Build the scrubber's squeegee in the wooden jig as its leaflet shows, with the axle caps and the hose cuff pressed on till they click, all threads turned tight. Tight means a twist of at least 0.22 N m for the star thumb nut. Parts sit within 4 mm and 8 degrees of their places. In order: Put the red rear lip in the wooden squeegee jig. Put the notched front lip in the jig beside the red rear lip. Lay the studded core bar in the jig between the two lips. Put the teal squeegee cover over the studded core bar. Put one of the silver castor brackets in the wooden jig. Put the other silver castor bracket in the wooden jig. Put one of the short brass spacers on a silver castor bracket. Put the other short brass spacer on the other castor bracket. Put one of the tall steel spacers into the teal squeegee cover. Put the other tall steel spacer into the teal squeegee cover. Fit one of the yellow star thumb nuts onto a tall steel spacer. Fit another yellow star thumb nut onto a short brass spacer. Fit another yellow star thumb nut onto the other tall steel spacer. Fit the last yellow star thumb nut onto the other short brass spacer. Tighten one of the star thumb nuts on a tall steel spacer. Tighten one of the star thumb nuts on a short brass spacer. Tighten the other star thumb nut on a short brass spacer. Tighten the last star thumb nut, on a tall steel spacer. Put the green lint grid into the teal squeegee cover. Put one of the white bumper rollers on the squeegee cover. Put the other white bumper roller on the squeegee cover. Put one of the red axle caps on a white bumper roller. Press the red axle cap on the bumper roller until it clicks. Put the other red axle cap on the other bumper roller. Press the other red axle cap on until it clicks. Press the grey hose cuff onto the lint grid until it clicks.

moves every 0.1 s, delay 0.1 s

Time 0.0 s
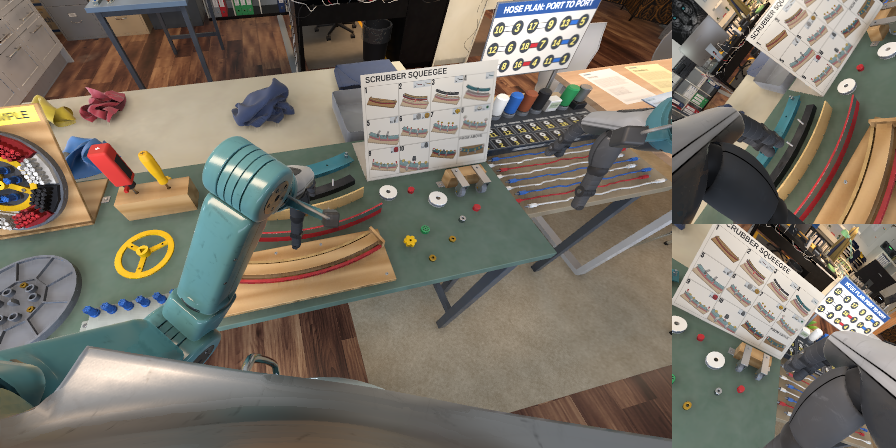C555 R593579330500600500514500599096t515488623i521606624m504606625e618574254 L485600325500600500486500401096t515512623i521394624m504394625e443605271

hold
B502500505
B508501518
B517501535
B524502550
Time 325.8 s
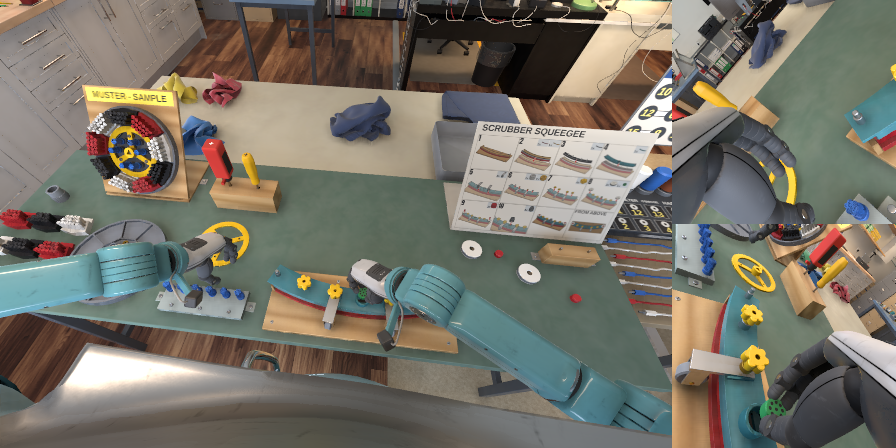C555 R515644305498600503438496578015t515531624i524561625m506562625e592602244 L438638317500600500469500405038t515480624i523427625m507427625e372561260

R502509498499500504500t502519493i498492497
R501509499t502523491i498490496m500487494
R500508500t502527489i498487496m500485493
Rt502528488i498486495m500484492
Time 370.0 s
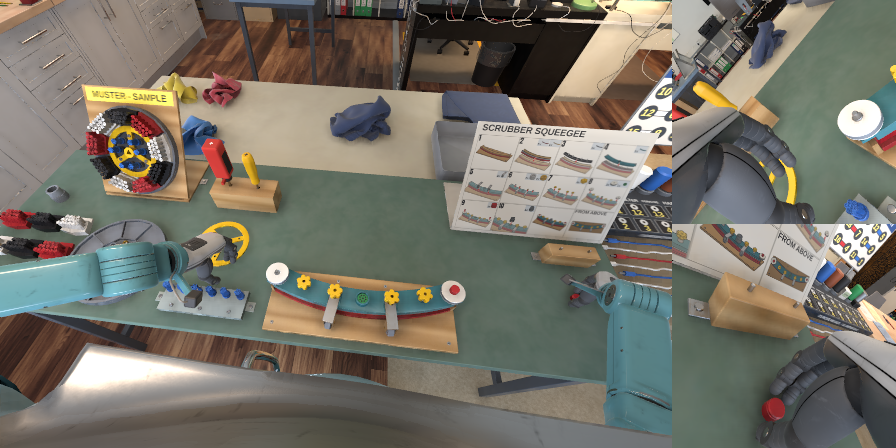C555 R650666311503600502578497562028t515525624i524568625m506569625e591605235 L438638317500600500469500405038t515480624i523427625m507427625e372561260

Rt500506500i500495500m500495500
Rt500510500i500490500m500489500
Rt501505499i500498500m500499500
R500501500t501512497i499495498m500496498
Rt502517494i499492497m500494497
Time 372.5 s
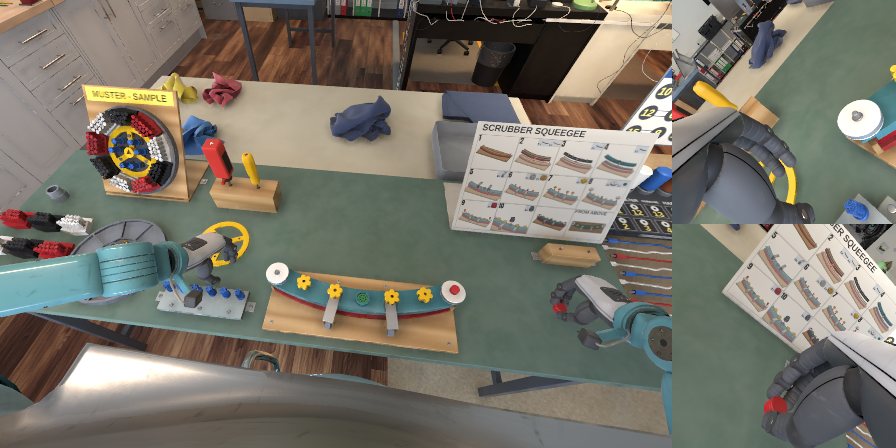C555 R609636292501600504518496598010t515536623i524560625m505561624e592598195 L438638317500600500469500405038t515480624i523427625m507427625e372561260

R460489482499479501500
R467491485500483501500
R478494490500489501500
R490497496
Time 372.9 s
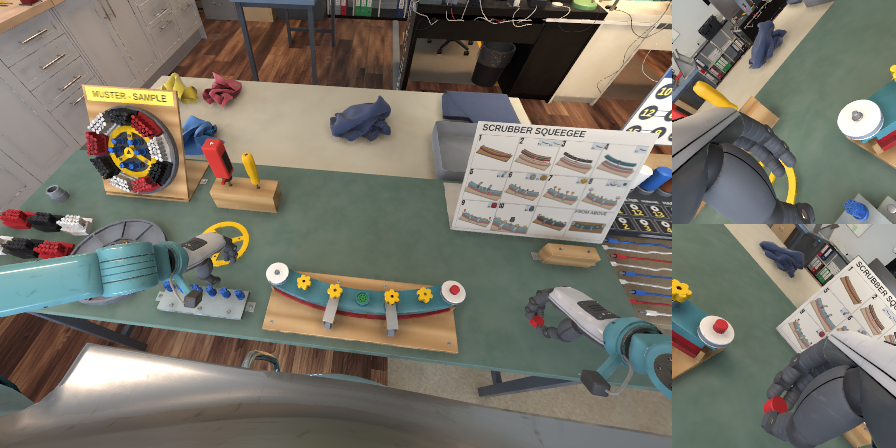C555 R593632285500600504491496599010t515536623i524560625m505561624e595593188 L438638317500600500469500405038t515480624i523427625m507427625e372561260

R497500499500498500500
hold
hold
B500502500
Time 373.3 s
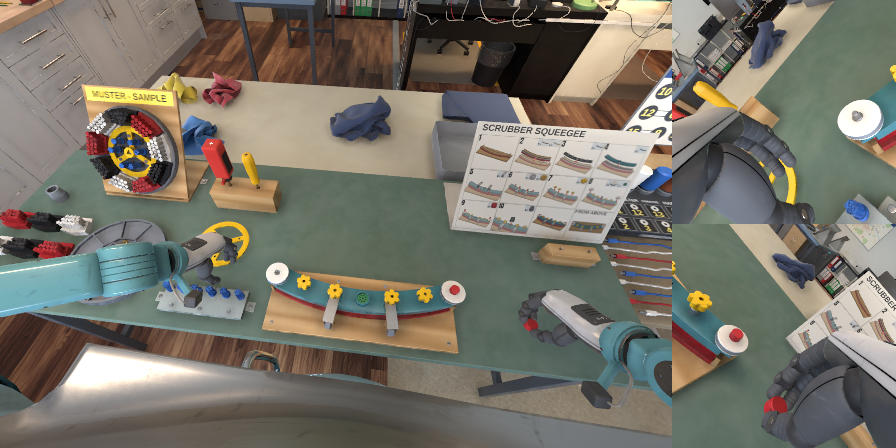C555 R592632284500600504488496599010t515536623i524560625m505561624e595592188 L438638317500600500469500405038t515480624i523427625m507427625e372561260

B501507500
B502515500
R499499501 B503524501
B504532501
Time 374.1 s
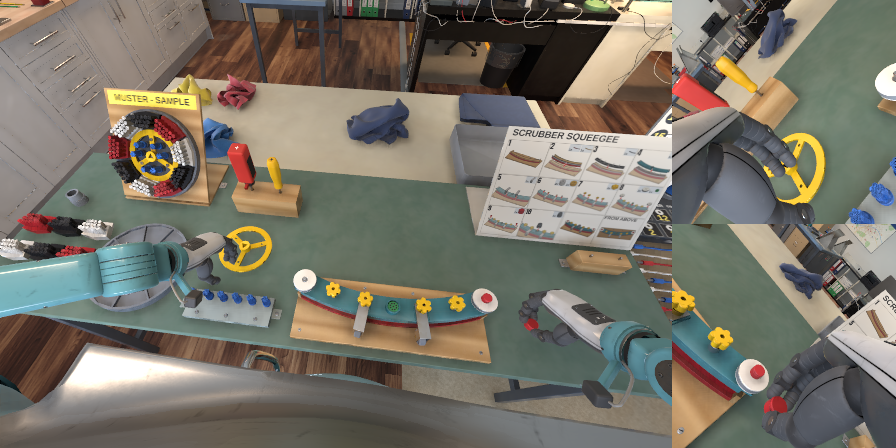C555 R592632284500600504488496599010t515536623i524560625m506561624e592592189 L438638317500600500469500405038t515480624i523427625m507427625e368561260

B508561502
B509564502
B509566502
B509568503
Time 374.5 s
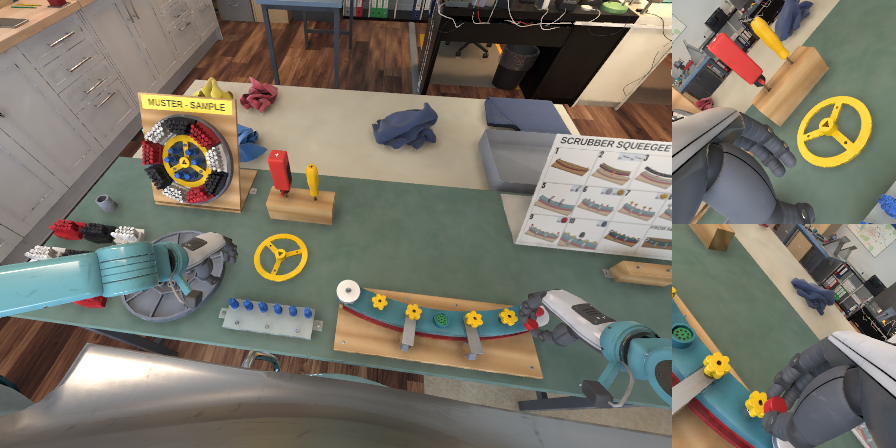C555 R592632285500600504488496599011t515535623i524561625m507562624e592592189 L438638317500600500469500405038t515480624i523427625m507427625e368561261

B509569503
B509569503
B509567502
B508564502
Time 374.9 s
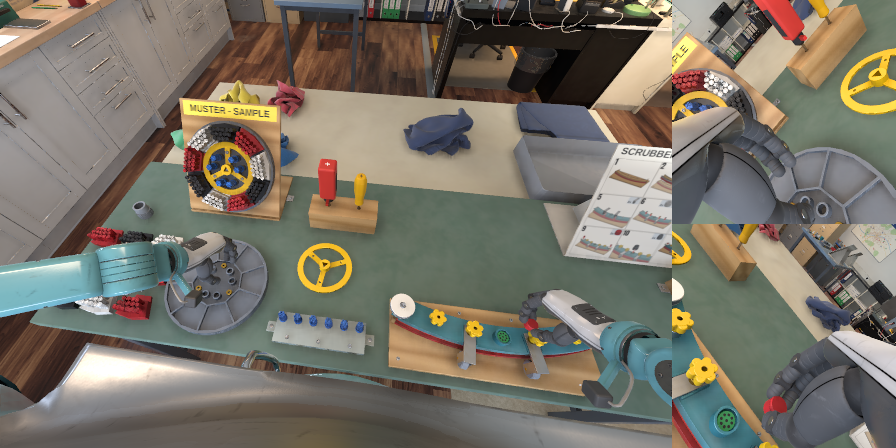C555 R592632284500600504488496599011t515535623i524561625m507562624e592592189 L438638317500600500469500405038t515480624i523427625m507427625e368561261

B508561502
B507557502
B507553502
B506547502
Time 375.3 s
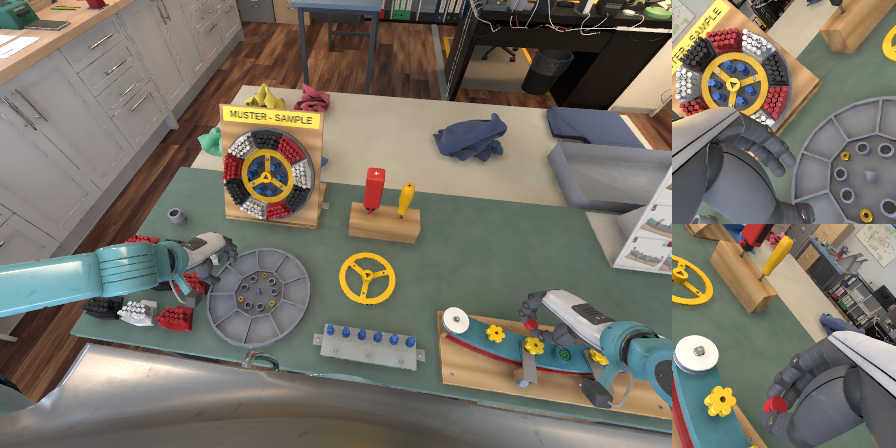C555 R592632284500600504488497599011t515535623i524561625m507562624e593592189 L438638317500600500469500405038t515480624i523427625m507427625e369561260

B505540502
B504533501
B504525501
B503517501
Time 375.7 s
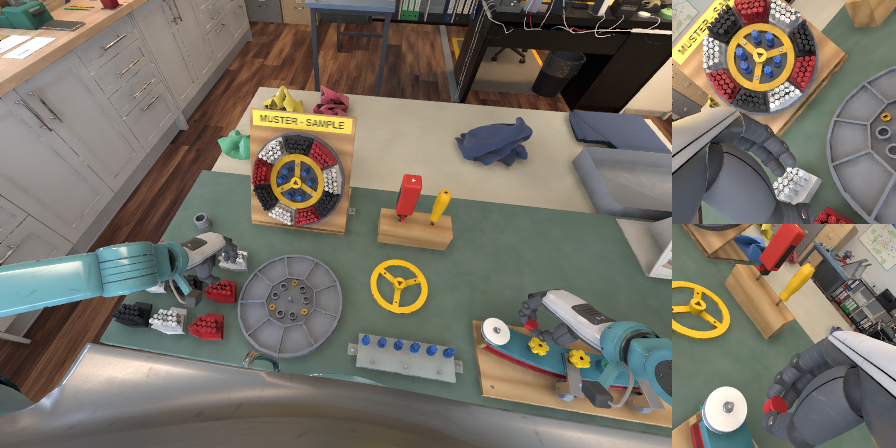C555 R592632284500600504488497599011t515535623i524561625m507562624e595592188 L438638317500600500469500405038t515480624i523427625m507427625e371561260

B501510501
hold
hold
hold
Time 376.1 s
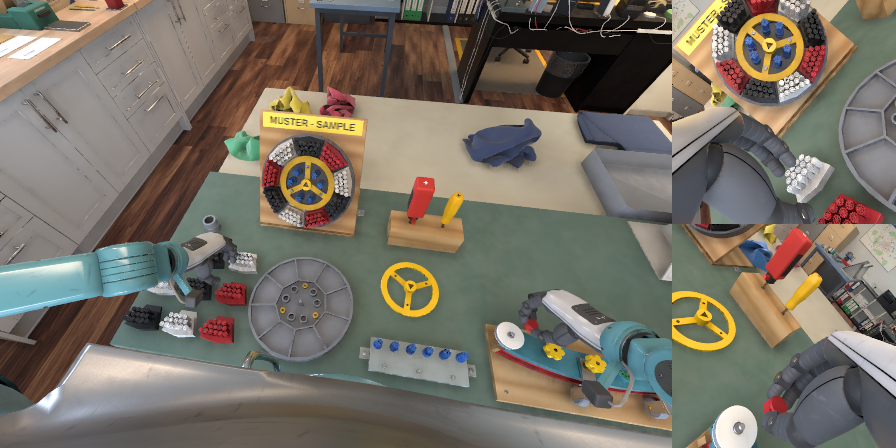C555 R592632285500600504488496599011t515535623i524561625m507562624e596592188 L438638317500600500469500405038t515480624i523427625m507427625e372561260

hold
hold
hold
hold
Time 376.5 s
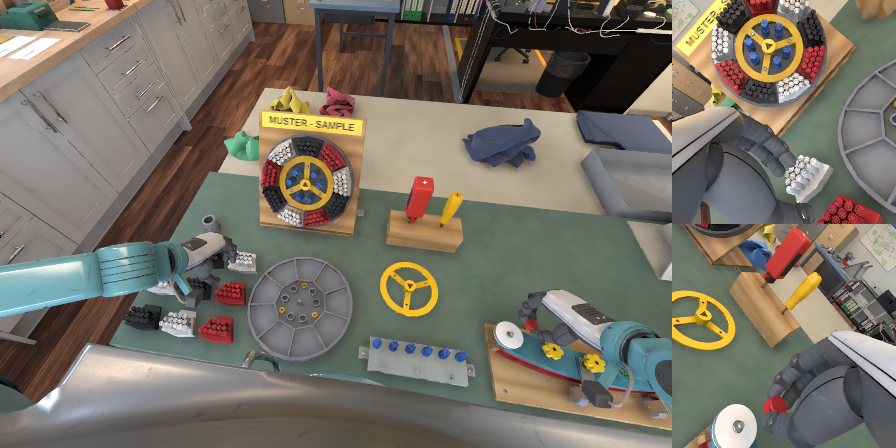C555 R592632284500600504488496599011t515535623i524561625m507562624e596592188 L438638317500600500469500405038t515480624i523427625m507427625e372561260

hold
R500510501
R499520502500501500500
R499524502
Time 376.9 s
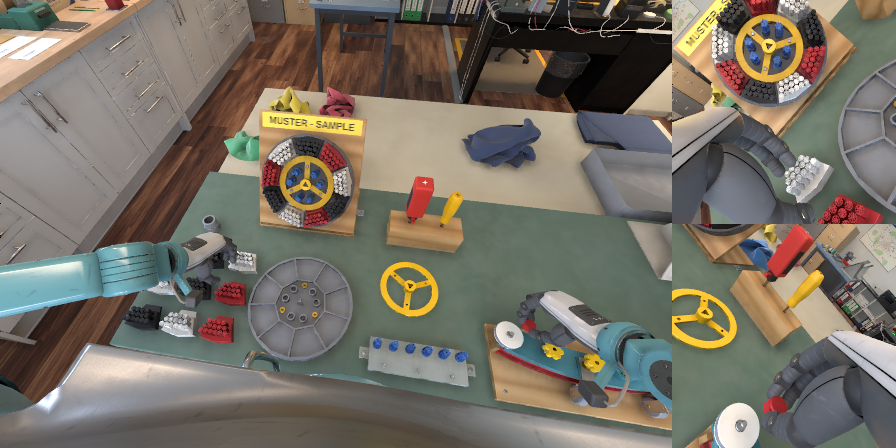C555 R592636285500600503488497599011t515535623i524561625m507562624e594593188 L438638317500600500469500405038t515480624i523427625m507427625e372561260

R499521502500501500500
R500512501
hold
R500500500t503514495
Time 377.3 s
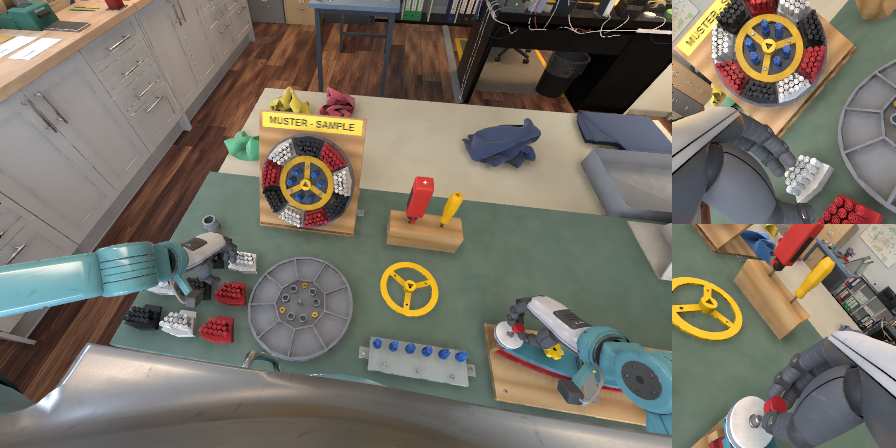C555 R591642285500600503489497599011t515535623i524561625m507562624e592595188 L438638317500600500469500405038t515480624i523427625m507427625e372561260

hold
R500502500
R500508498
R500513497
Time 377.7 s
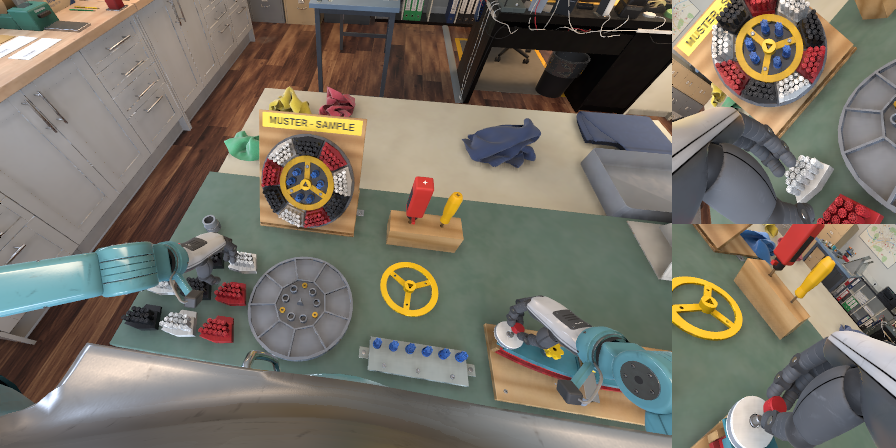C555 R591643285500600503489497599011t516535624i524561625m507561624e592595188 L438638317500600500469500405038t515480624i523427625m507427625e372561260

R500515497
R500513499
R500508500
hold
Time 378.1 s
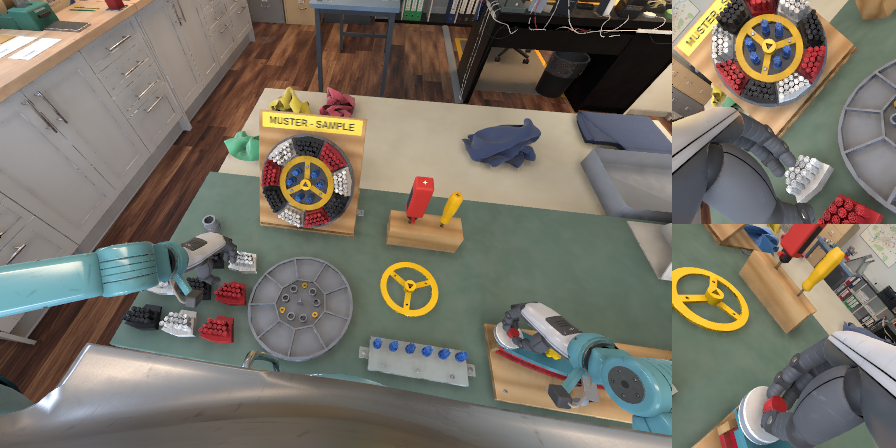C555 R592648285500600503489497599011t516536623i524561625m507561624e591595188 L438638317500600500469500405038t515480624i523427625m507427625e372561260

hold
hold
Rt501507498i499496499m500497499
Rt500499500i500499500m500499500
Ri500501500m500501500
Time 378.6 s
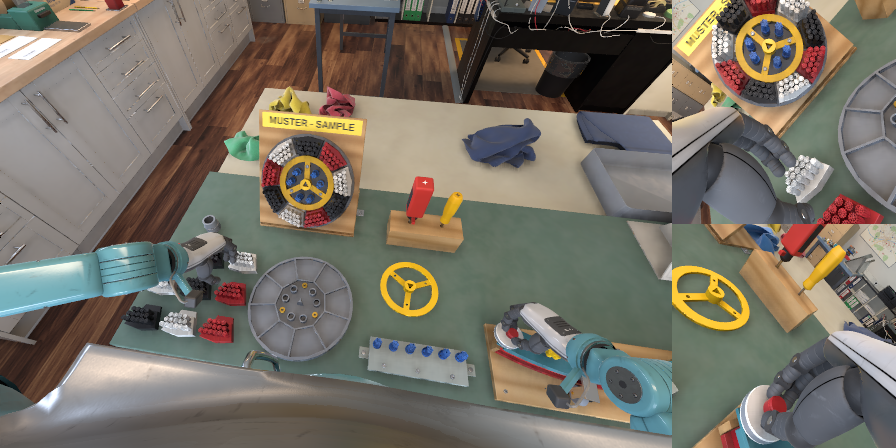C555 R591648285500600503489497599012t516534624i524561625m507562625e591595188 L438638317500600500469500405038t515480624i523427625m507427625e372561260

Rt500499500i500502500m500502500
Rt500499500i500502500m500502500
Rt500498500i500503500m500503500
Rt500497500m500503500
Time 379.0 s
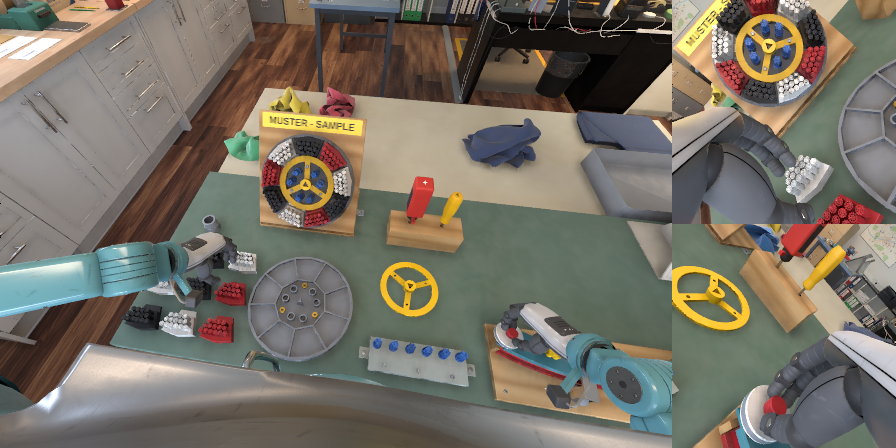C555 R591648285500600503489497599017t516533624i524564625m507565625e591595188 L438638317500600500469500405038t515480624i523427625m507427625e372561260

Rt500497500
Rt500497500m500501500
Rt500497500i499501500
R500495501
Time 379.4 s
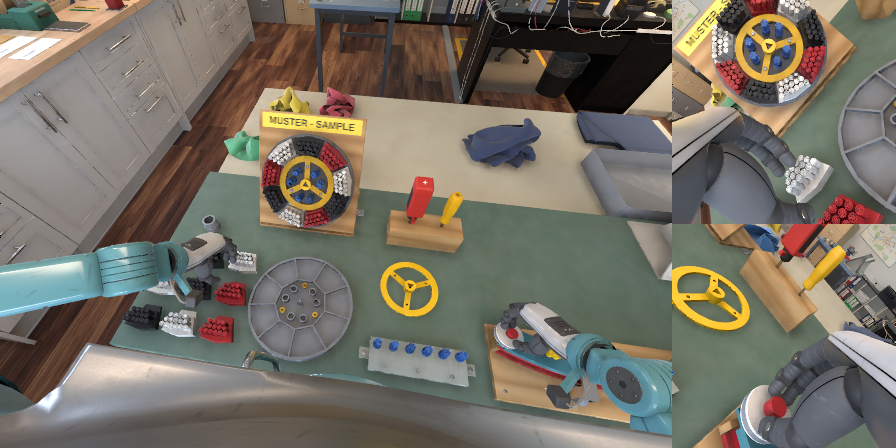C555 R591648285500600503489497599022t516529624i524566625m507567625e591595188 L438638317500600500469500405038t515480624i523427625m507427625e372561260

R500487501
R501486501t500503500i500495500m500496500
R500492501i500495500
Ri500495500m500496501
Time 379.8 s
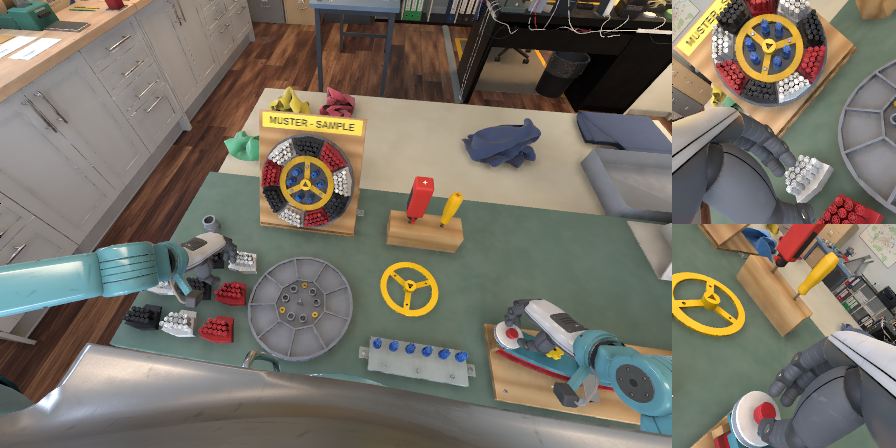C555 R592644285500600503489497599018t516530624i524563625m507564625e592595188 L438638317500600500469500405038t515480624i523427625m507427625e372561260

Rt499503501i500496500m500496501
Rm500496500
Rt500503500
Rt501504499i500497500m499497499
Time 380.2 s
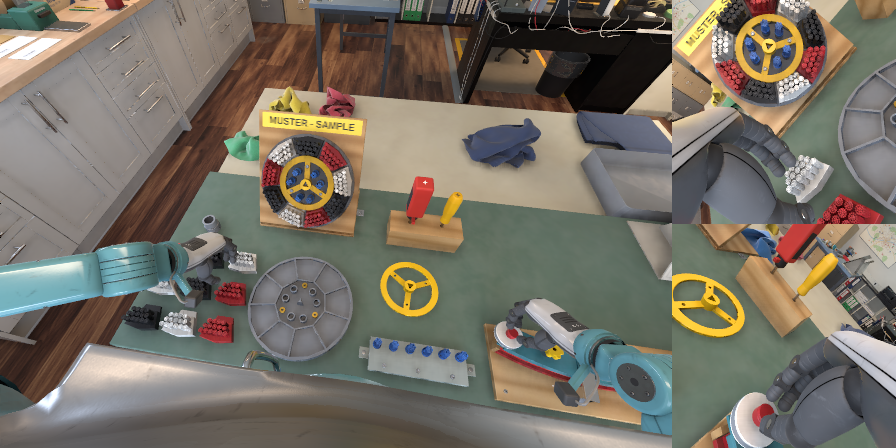C555 R591644285500600503489497599011t515533624i524559625m507559625e592595188 L438638317500600500469500405038t515480624i523427625m507427625e372561260

Rt500502500i500499500m500499500
R500503500i500501500
R500507500i500501500m500501500
R500511500
R500512500
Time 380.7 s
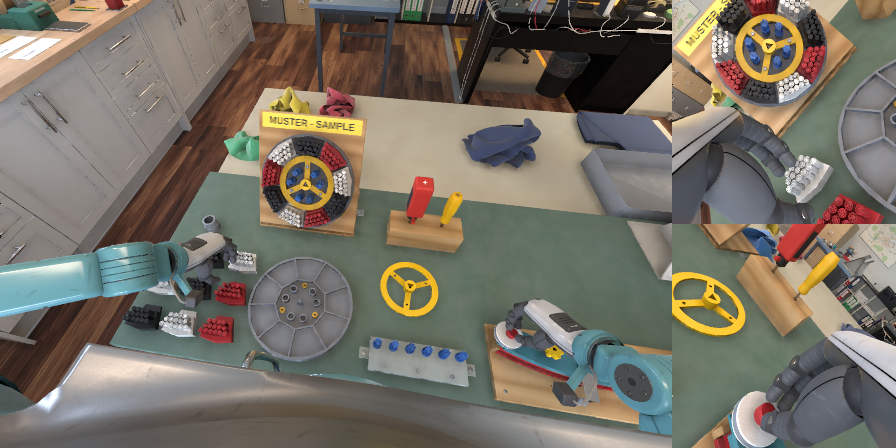C555 R591645285500600504489496599009t515535625i524559625m506559625e591595188 L438638317500600500469500405038t515480624i523427625m507427625e372561260

R500510499
R500509499
Rm500500501
hold
hold
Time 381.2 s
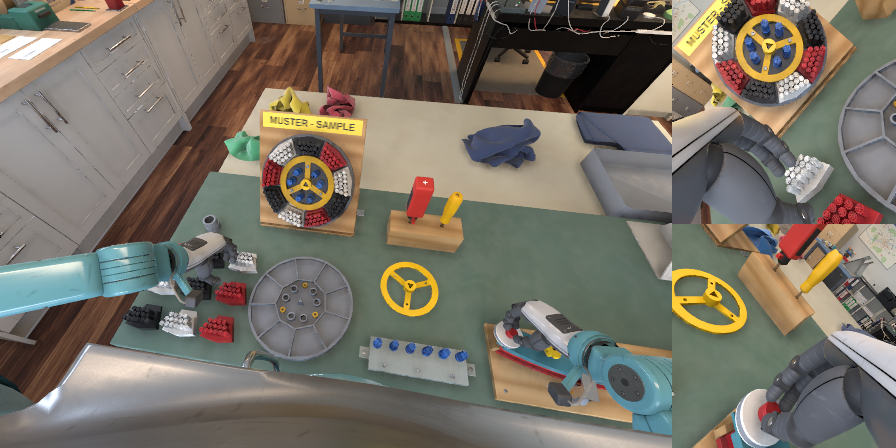C555 R592647286500600504489496599010t515534625i524559626m506559625e591595189 L438638317500600500469500405038t515480624i523427625m507427625e372561260

R500503499t501496500i500505500m500505501
R500498499t501495499i500506499m500506500
R501494500
R500490500t500498500i500502500
R500486500t500500501i500500501m500499500
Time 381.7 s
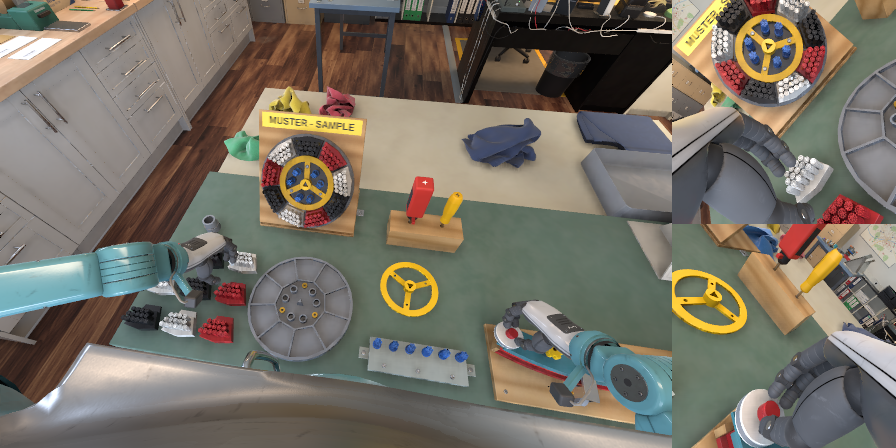C555 R592645285500600503489497599020t515530624i524564625m506565625e592595188 L438638317500600500469500405038t515480624i523427625m507427625e372561260

R500483500i500499501
R500488500t500501500e500500500
hold
hold
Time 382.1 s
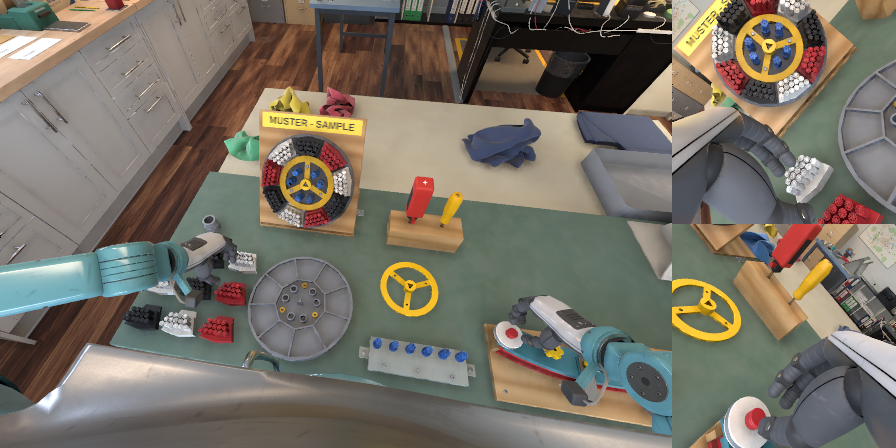C555 R591640285500600503489497599018t515530624i524564626m506563625e592594188 L438638317500600500469500405038t515480624i523427625m507427625e372561260

hold
hold
Le501508492
Le502515485
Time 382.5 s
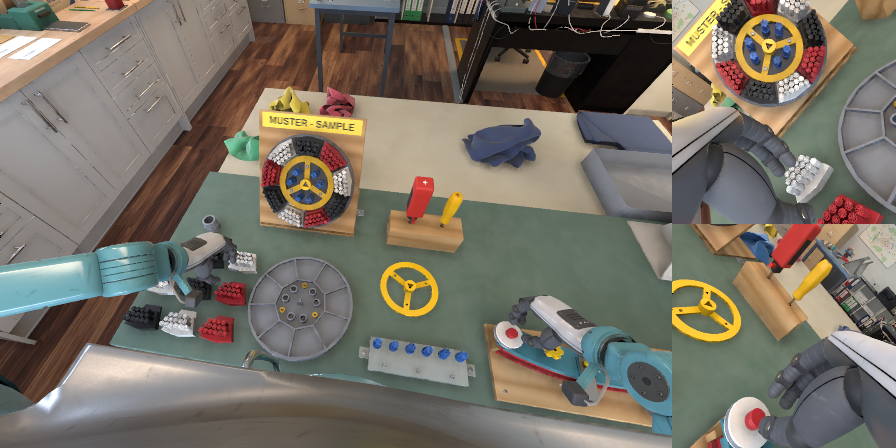C555 R591640285500600503489497599018t515530624i524564626m506563625e592594188 L438638317500600500469500405038t515480624i523427625m507427625e372562258

R500500500 Le503518482
Le505519483
Le507521481
Le509523479
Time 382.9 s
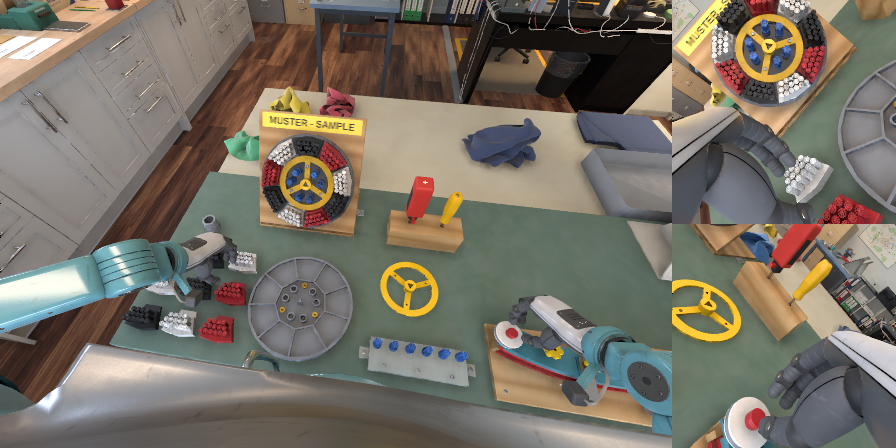C555 R592640285500600503489497599018t515530624i524564626m506563625e592594188 L438638317500600500469500405038t515480624i523427625m507427625e374570251

Le512526477
Le516529476
Le520530475
Le524531475
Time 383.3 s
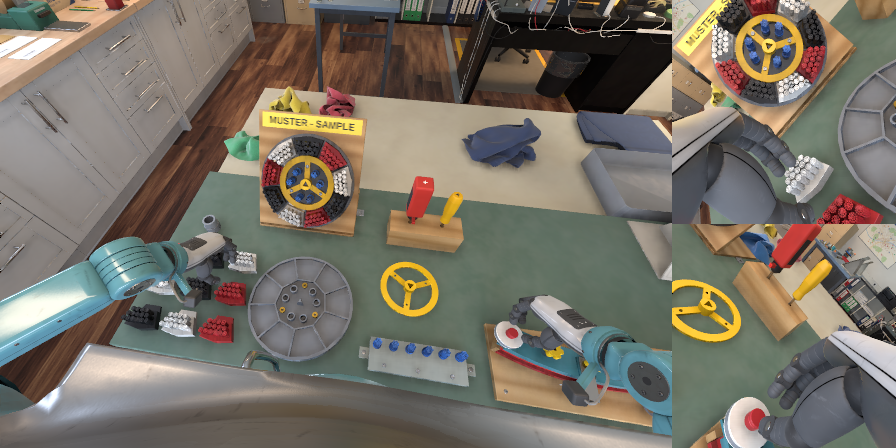C555 R592640285500600503489497599018t515530624i524564626m506563625e592594188 L438638317500600500469500405038t515480624i523427625m507427625e380582241

Le529531476
Le533531478
Le536530480
Le540529482
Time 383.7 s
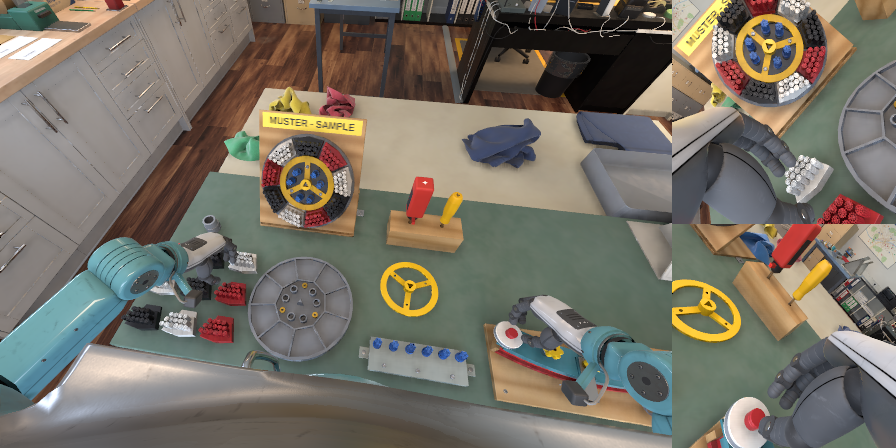C555 R592640285500600503489497599018t515530624i524564626m506563625e592594188 L438638317500600500469500405038t515480624i523427625m507427625e394595231

L500500500e544527485
Le547525488
Le549522492
Le550518496
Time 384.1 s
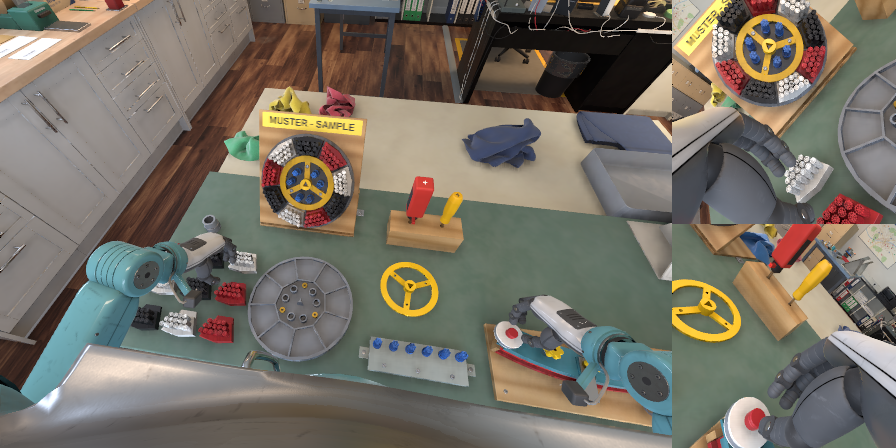C555 R592640285500600503489497599018t515530624i524564626m506563625e592594188 L438638317501600501469501405038t515480624i523427625m507427625e413605226

Le552515499
Le547511502
hold
L500500500
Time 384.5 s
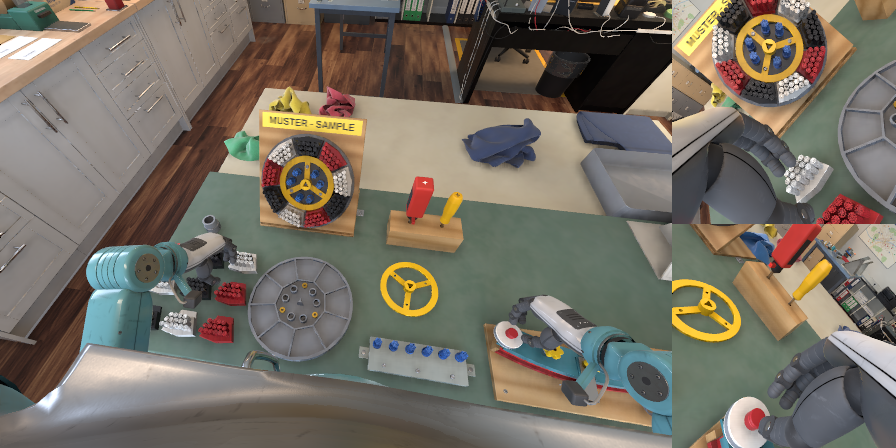C555 R591640285500600503489497599018t515530624i524564626m506563625e592594188 L438638317500600501469501405038t515480624i523427625m507427625e430610226

hold
hold
hold
L493503513500495500500t500506500i500494500m500494500e492501511
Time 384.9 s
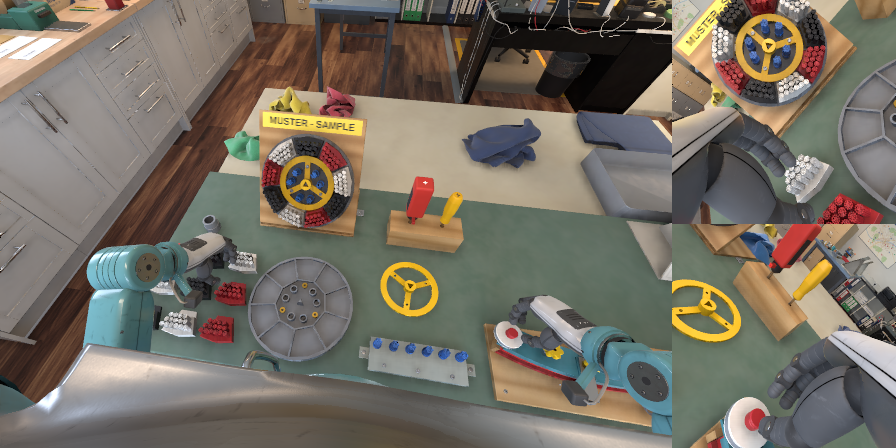C555 R591640285500600503489497599018t515530624i524564626m506563625e592594188 L438638317500600501469501405038t515480624i523427625m507427625e430610226

L484506528500490500500t500507500i500493500m500493500e481500521
L477509539500486500500e473498530
L474510545501484500500e478498535
L473510547502484500500
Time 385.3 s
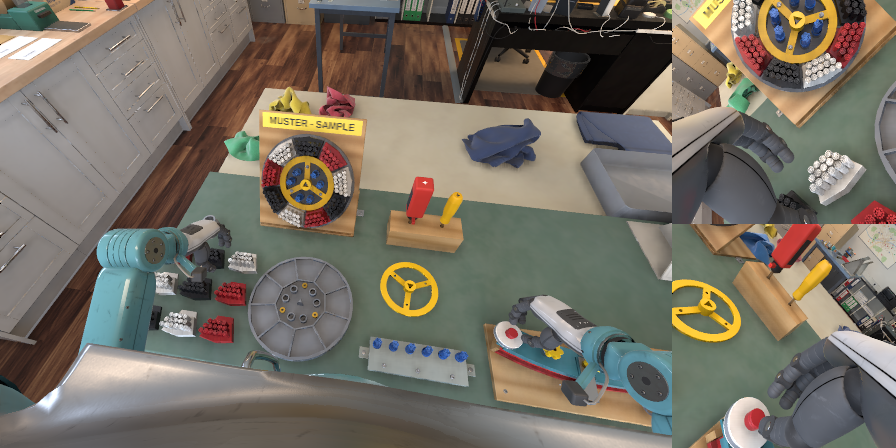C555 R592640285500600503489497599018t515530624i524564626m506563625e592594188 L429641332500600500487500401051t515486624i523420625m507420625e421609238

L473510547502483500500
L474510546501482500500
L475510544501481500500
L478509539502482501500e508495535
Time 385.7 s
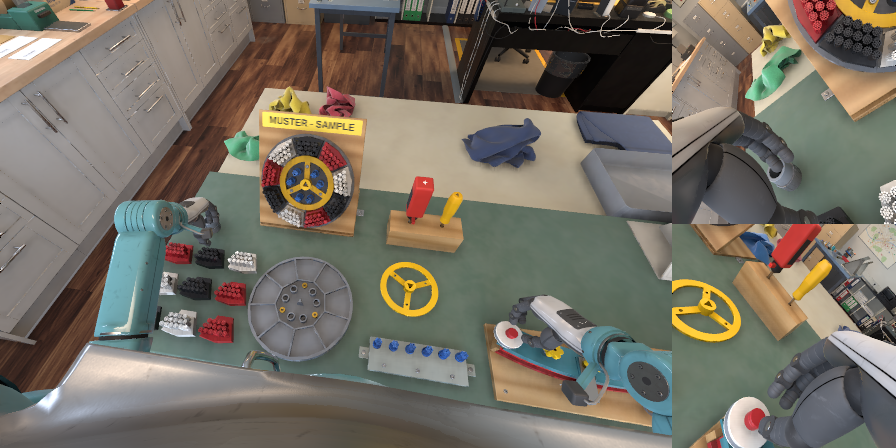C555 R592640285500600503489497599018t515530624i524564626m506563625e592594188 L418646351500600502513502401052t515487624i523420625m507420625e424609255

L481509534502484501500e506493531
L484509530501490501500
L486509525501496500500
L492507515
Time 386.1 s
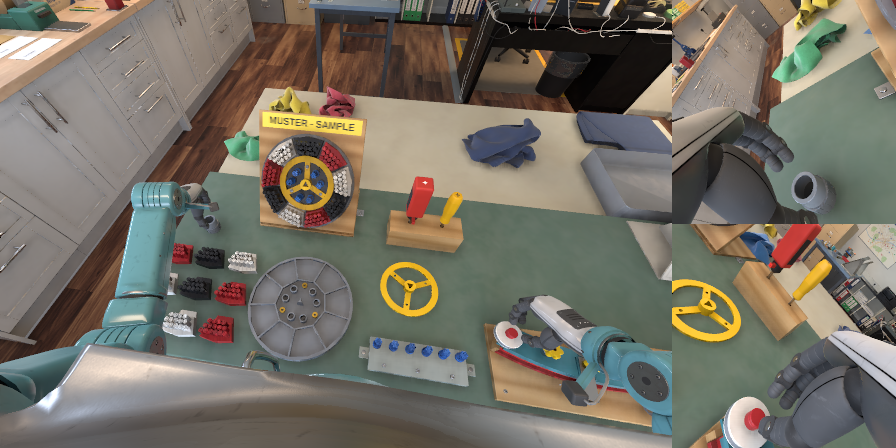C555 R592640285500600503489497599018t515530624i524564626m506563625e592594188 L411650364499600503528503404052t515487624i523420625m507420625e425605268

hold
L500500500
hold
L500502500
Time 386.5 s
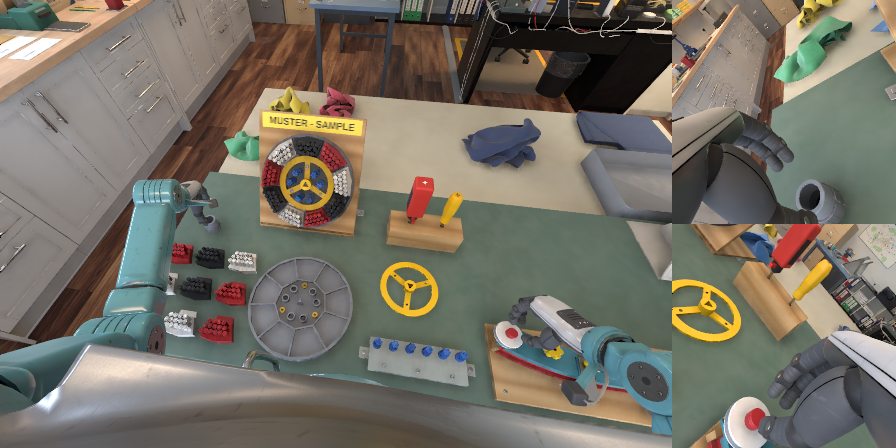C555 R591640285500600503489497599018t515530624i524564626m506563625e592594188 L410650366499600503528503404052t515487624i523420625m507420625e425605269

L499512499
L499522498
L500526499
L500523500
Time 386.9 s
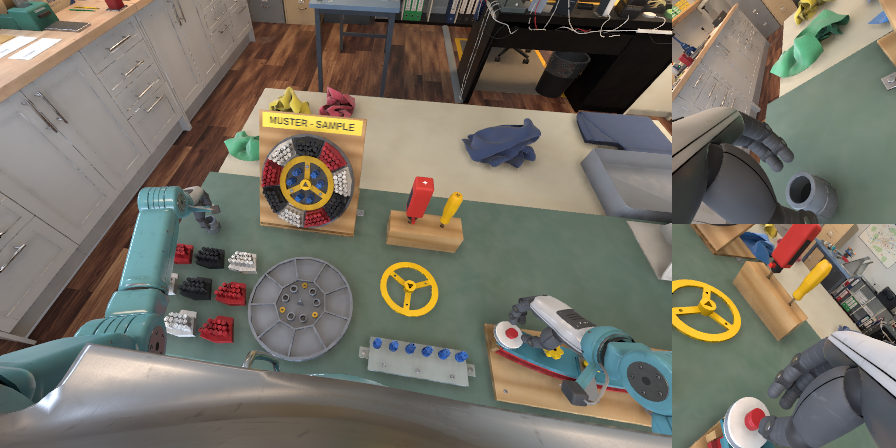C555 R592640285500600503489497599018t515530624i524564626m506563625e592594188 L410658365499600503528503404052t515487624i523420625m507420625e425605269

L500514500
hold
hold
L500500500t500496500i500502500m500503500
Lt500491500i500508500m500508500
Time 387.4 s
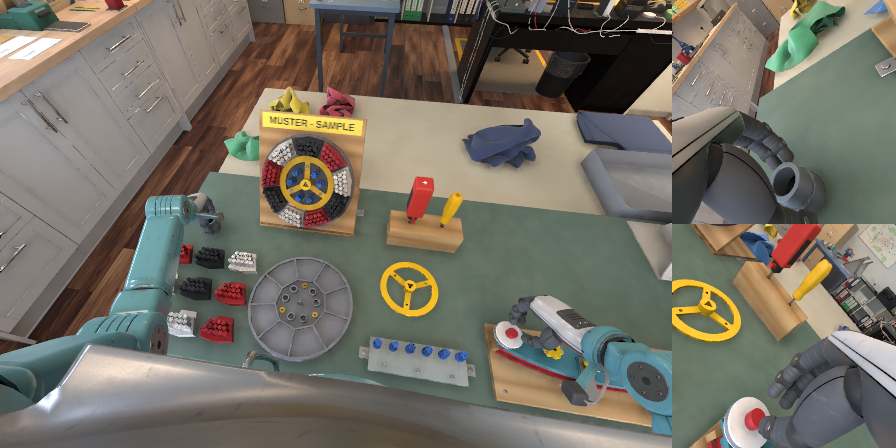C555 R592640285500600503489497599018t515530624i524564626m506563625e592594188 L410661365499600503528504404052t515487624i523420625m507420625e426605269

Lt500488500i500512500m500512500
Lt500489500i500512500m500512500
Lt500497500i500501500m500502500
Lt502482495i499507498m499507497
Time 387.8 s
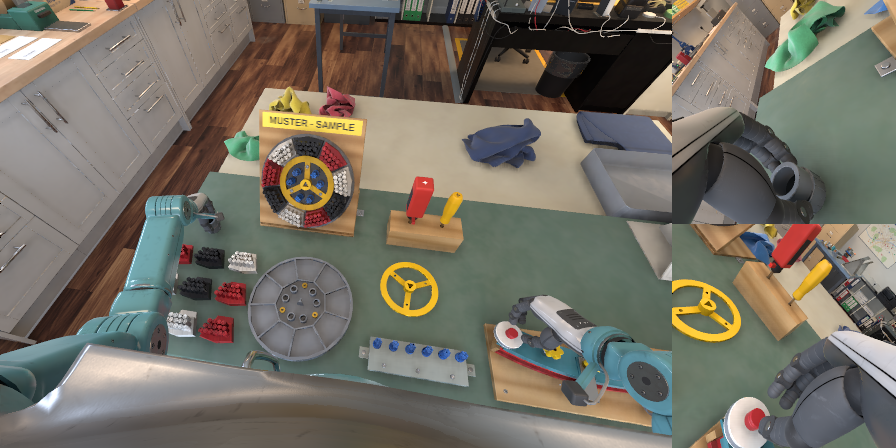C555 R592640285500600503489497599018t515530624i524564626m506563625e592594188 L410661365499600504528504404031t515477625i524431626m507431626e426605269

Lt504464486i498516495m499515493
Lt505456478i497523492m499522490
Lt505458479m499523489
Lt505457478i497525491m499526488
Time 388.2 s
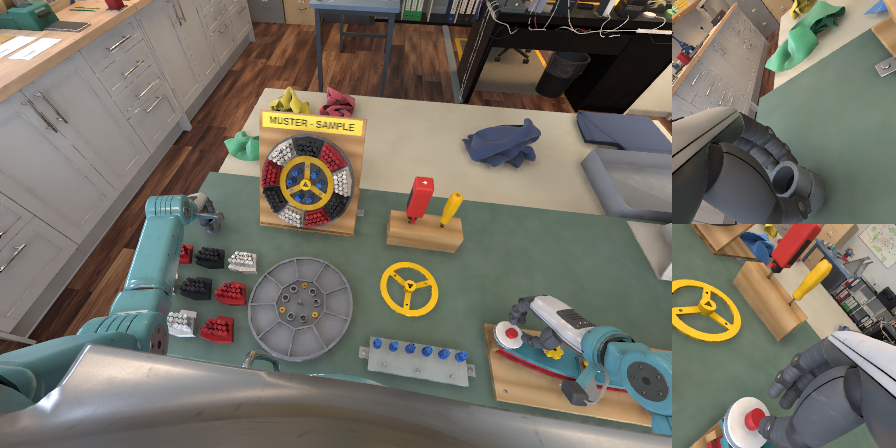C555 R592640285500600503489497599018t515530624i524564626m506563625e592594188 L410661365499600503528504404027t515472623i523431625m506430625e426605269

Lt505458479
hold
hold
R505494508499502500500 L502485499t505461481i497523492m499525489
